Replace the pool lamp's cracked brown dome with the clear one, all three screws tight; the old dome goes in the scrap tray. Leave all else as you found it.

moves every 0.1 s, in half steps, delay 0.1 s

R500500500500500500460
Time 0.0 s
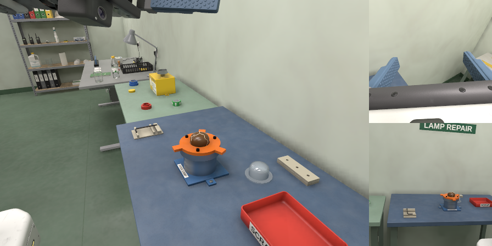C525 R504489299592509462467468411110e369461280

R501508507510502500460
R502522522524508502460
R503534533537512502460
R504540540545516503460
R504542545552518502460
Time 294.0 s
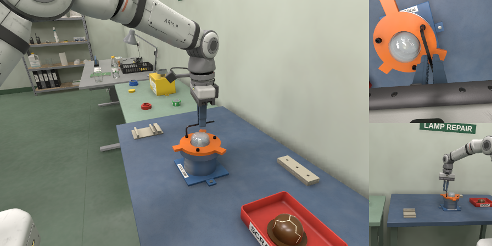C525 R511572402500600502487497599008e445484340

R501500479499536498500
R502500476497534500500
R500498497500496500500
hold
hold
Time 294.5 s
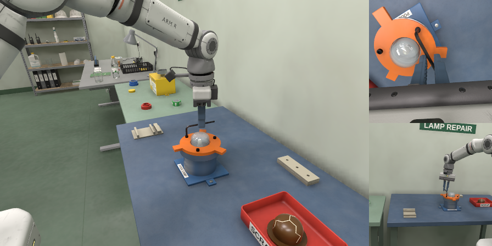C525 R510572401500600505496495600010e445483339

hold
hold
hold
R500500503494468499510
R501502507492436499506
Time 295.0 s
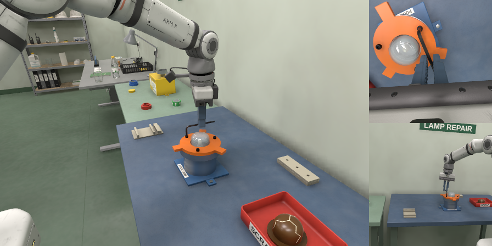C525 R511572401500600503487497599008e445484340

R494504505493448501500
R486502495497480502500
R474498490498498507500
R469498489498500507500
R471500489498500507500
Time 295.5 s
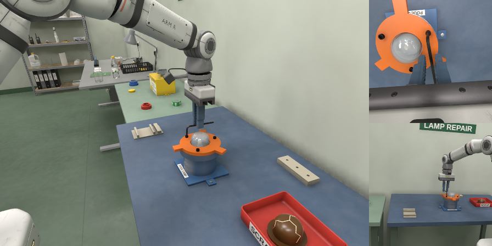C525 R506573401497600499464500593015e444484340

R478498492498500504500
R488498494498500504500
hold
hold
hold
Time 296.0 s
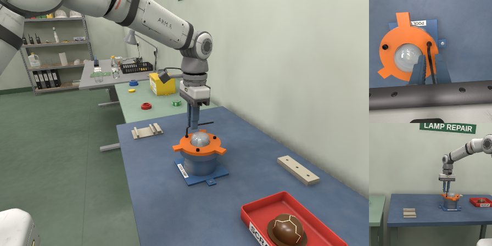C525 R503573399494600498464500593015e443483340

R500500503500494500485
R500500503500486500500
hold
hold
hold
R500498500502500499500
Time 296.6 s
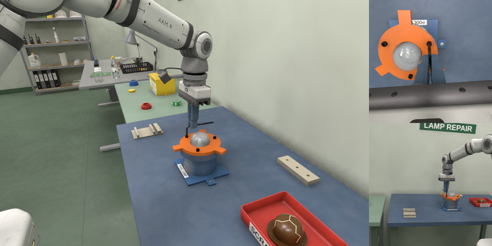C525 R503573400494600497458500591004e443483340

R497490500503500495500
R496478498505500491500
R494460499503500490500
R491452507502500493500
R466460534500502497500
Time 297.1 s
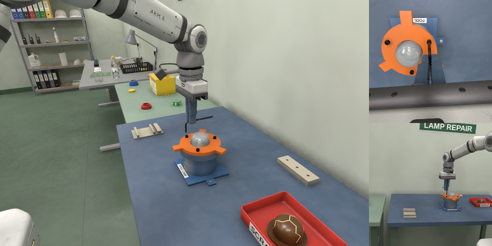C525 R502566400500600500458500591004e439479337

R438478561500504500500
R419496578
R416512581500504500500
R416524581
R417532582501504502500
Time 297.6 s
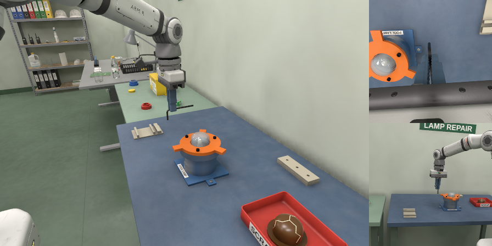C525 R484566418501600500461501592004e431480345

R419534581501504502500
R418534580500504500500
R418534580500504500500
R418534580
R424534578501504502500
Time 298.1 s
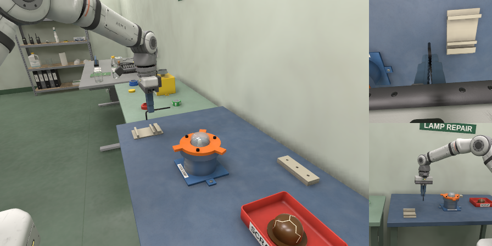C525 R463574439500600499464501593004e425487358

R430534570
R451540548
R474542523
R494530505
hold
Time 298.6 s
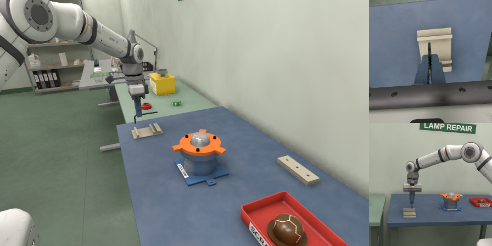C525 R452584449500600500465500594004e422494366

hold
hold
hold
R500508500484500492509
R500516500469500486500
R500524500459500484500
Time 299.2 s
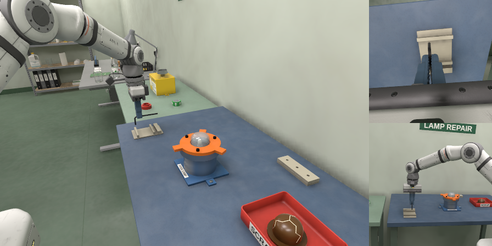C525 R452585449503600494465507594004e421499370

R500522497459500484500
R502520496459500484500
R500522500462500487500
R500522500475500491500
R499520498
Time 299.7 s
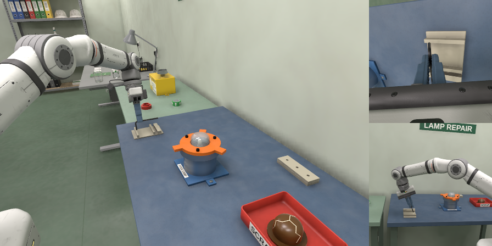C525 R452591449515591461469542585005e419521384

R497512502500500500500
R496510508504500502500
R495510514511500504500
R494510515518500506500
R494512515525500509509
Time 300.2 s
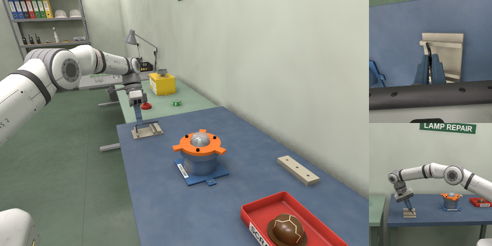C525 R451594450514592463468539586005e419520383

R494514515529500511500
R494514512531500511500
R496512511533500513500
R497512510531502511500
R499512508527502509500
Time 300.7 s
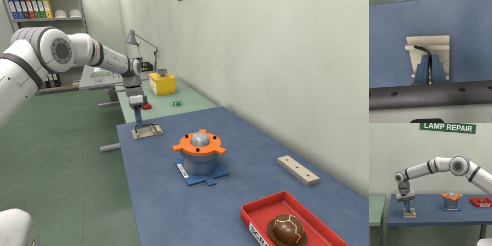C525 R450597454505599487466514593006e421507376

R498512507519500505500
R498512504511500504500
R500508503505500503500
hold
R500500500
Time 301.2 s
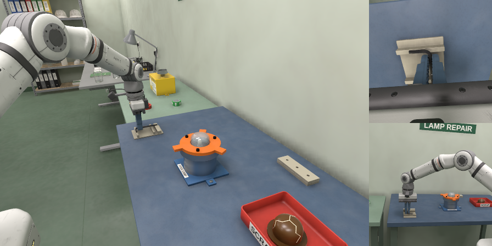C525 R450600455501600500466500594006e422504374

hold
hold
R500500500500500500511
hold
hold
hold
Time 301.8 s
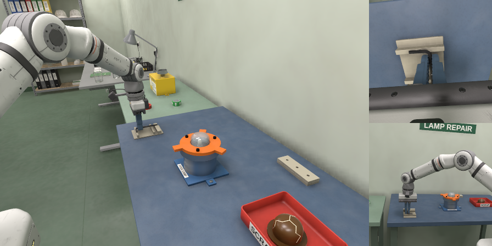C525 R450600455501600500466500594010e422504374

hold
hold
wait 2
R499488498
R499470498
R498450501
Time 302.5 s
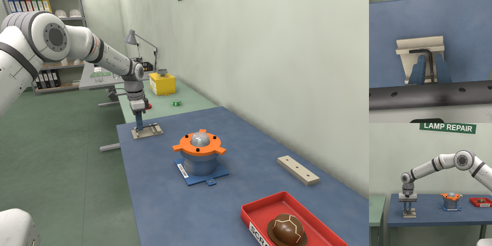C525 R450597455501600500466500594017e422503373

R498436501
R500444500
R499468498
R500492500
hold
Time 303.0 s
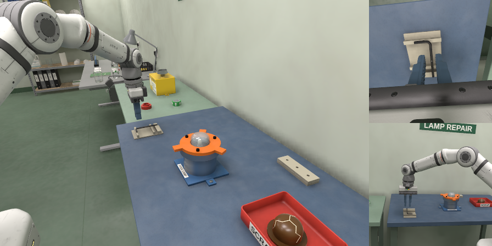C525 R450587455501600500466500594017e421499371

hold
R498464491500498500540
R494428482501498502540
R487404464501498502540
R482408448498498501540
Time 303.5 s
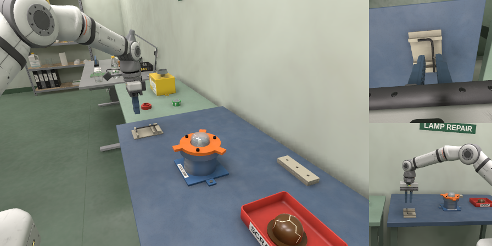C525 R449576452500600501465499594026e419493366

R480414439500500500540
R478416433500500500540
R478422433500500500540
R479430440498500501537
R483444452
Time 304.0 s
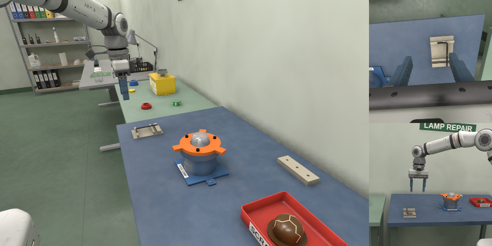C525 R443555436500600501465499594071e414476349

R489458463
R494478479
hold
hold
hold
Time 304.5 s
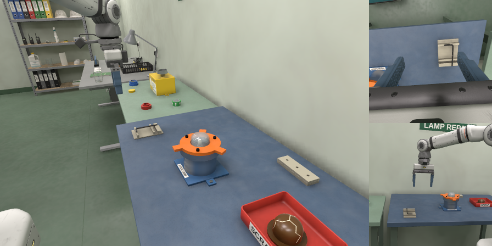C525 R442550431500600500465500594090e412473344

hold
hold
hold
hold
hold
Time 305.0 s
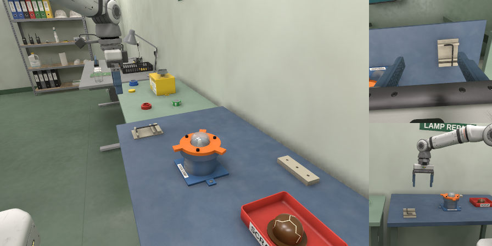C525 R442550431500600500465500594090e412473344

hold
hold
hold
hold
hold
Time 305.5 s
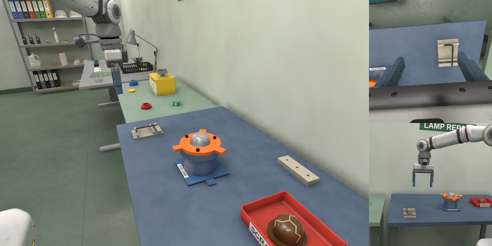C525 R442550431500600500465500594090e412473344

done
